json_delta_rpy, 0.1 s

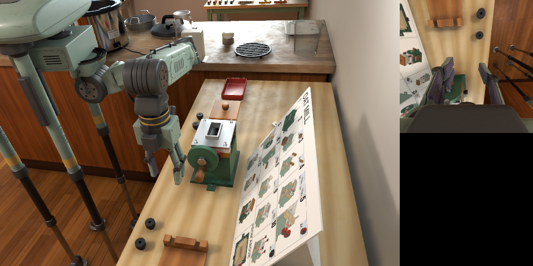R 566 -408 151, 0 -1 -100, -99 17 0, 54. Base. Camera 751 -908 645, -15 79 -60, 99 12 -9

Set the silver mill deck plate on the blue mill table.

{"arm": {"position": {"x": 11.7, "y": 20.6, "z": 10.1}, "rotation": {"roll": 0.0, "pitch": 0.1, "yaw": 0.3}}}
